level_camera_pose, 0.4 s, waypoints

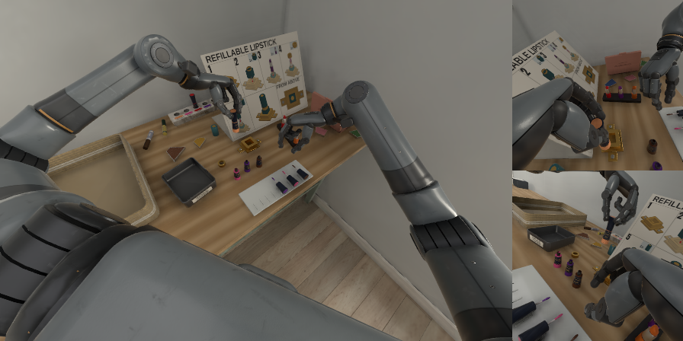R 105 403 391, -32 91 -25, -86 -17 48, 14, tips 17 25 124, 25 67 125, 6 44 75, -13 40 67. L -70 317 452, 37 91 -20, -58 6 -82, 14, tips 17 -32 123, 25 -61 124, 6 -64 125, -14 -43 56. Base. Head 22 54. Camera 491, 0 81 59, 100 0 0
R526601348468591475414483548014t500500500i500500500m500500500r500500500 L483579363537591480442506418014t500500500i500500500m500500500r500500500 B500500500 E500500

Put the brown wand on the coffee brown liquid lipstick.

R532604342473596501405473514014i500499500r500500499 L458579374538592497467510406000t501483494i500506498m500510496
